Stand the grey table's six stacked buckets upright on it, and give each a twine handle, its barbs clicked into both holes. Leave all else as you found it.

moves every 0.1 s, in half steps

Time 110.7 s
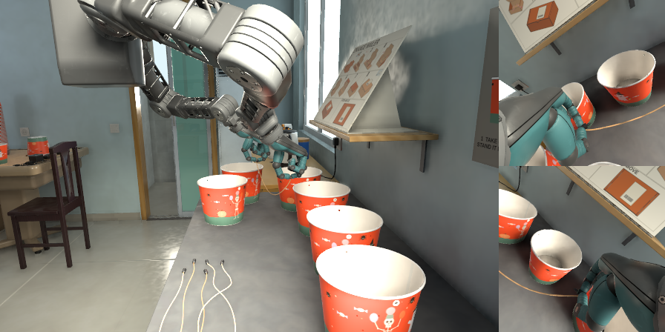C512 R523560478500600499594500533000t518539605i519556607m507545563r490543556e501484381 L500559545500600500405500468000t518462605i519445607m507455563r490457556e411506600

B499500546
B500500537
B500500520
hold
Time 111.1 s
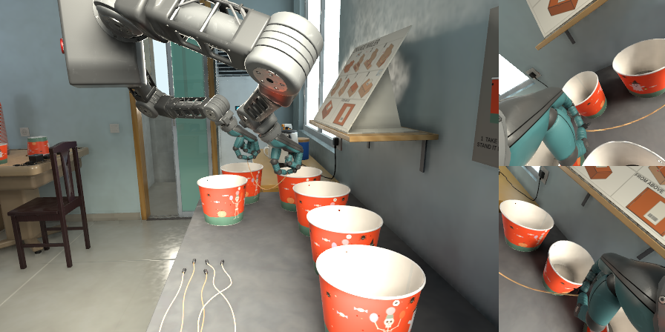C512 R522560489500600499591500541000t518539605i519556607m507545563r490543556e510484392 L493559554500600500409500459000t518462605i519445607m507455563r490457556e397506600

hold
hold
hold
hold
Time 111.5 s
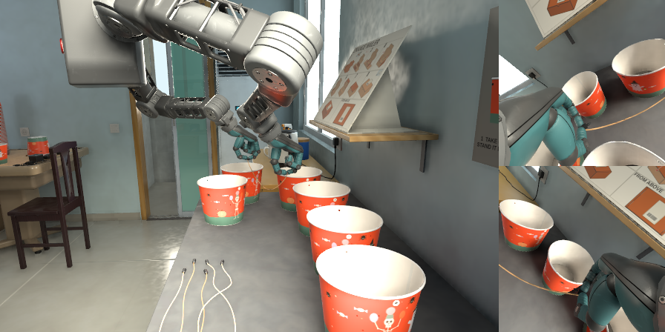C512 R522560489500600499591500541000t518539605i519556607m507545563r490543556e510484392 L494559553500600500409500460000t518462605i519445607m507455563r490457556e398506600

hold
hold
hold
hold
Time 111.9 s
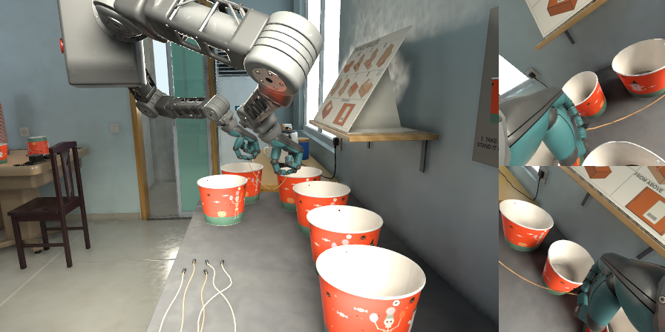C512 R522560489500600499591500541000t518539605i519556607m507545563r490543556e510484392 L494559553500600500409500460000t518462605i519445607m507455563r490457556e398506600

hold
hold
hold
hold
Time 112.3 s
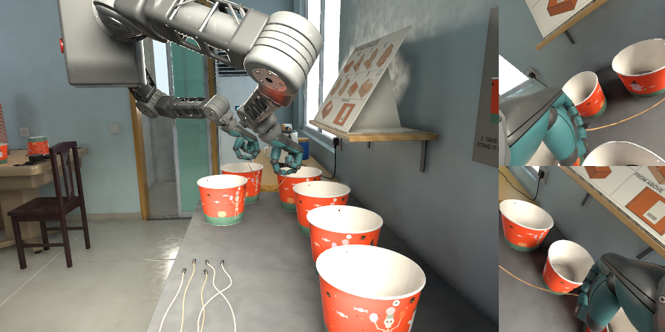C512 R522560489500600499591500541000t518539605i519556607m507545563r490543556e510484392 L494559553500600500409500460000t518462605i519445607m507455563r490457556e398506600

hold
R506500520502496496500t502514494i505482483 L500500517502496496500
R516500545507494493500 L500500536503492491500
R524502578513490487500 L500502560507488481500
